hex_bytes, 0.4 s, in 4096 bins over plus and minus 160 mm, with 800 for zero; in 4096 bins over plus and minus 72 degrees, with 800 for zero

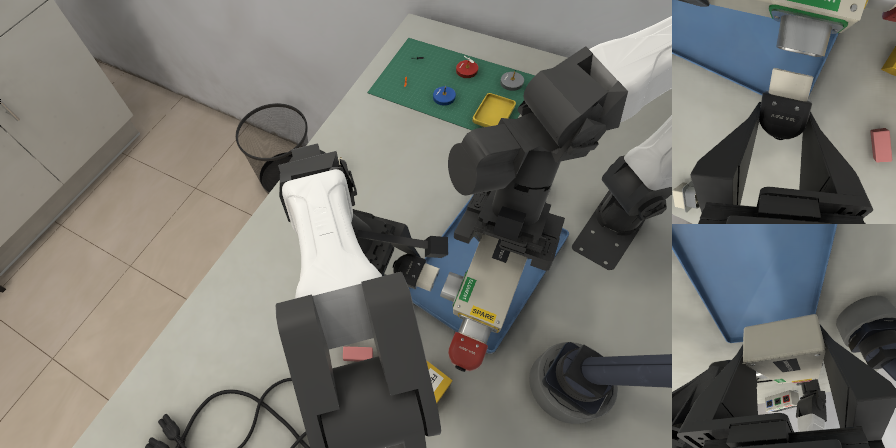R 179 608 307, -11 94 -33, 88 -6 -47, 66. L 38 629 283, 43 90 7, -43 27 -86, 45. Camera 1512, -9 86 50, 99 11 0

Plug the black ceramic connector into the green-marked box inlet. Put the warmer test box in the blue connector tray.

80080080080080080042A82C8067F28027FD80388E
